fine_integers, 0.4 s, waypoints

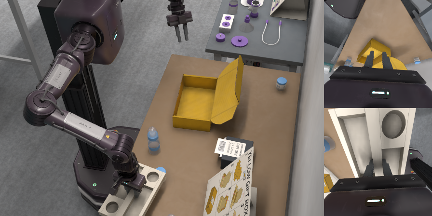R 308 -538 89, 2 2 -100, -97 25 -1, 24. L 356 243 196, 24 -42 -88, 85 52 -2, 24. Base. Camera 662 -1289 1456, -18 64 -74, 98 21 -6
30810,-53833,8909,-19059,24582,112,2402,35647,24342,19624,13093,23496,-3605,2393,0,0,0

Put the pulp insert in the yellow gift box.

30655,-41812,17439,-16794,24362,1641,1581,35695,24375,19616,13069,23509,-3604,2394,7,-1,2
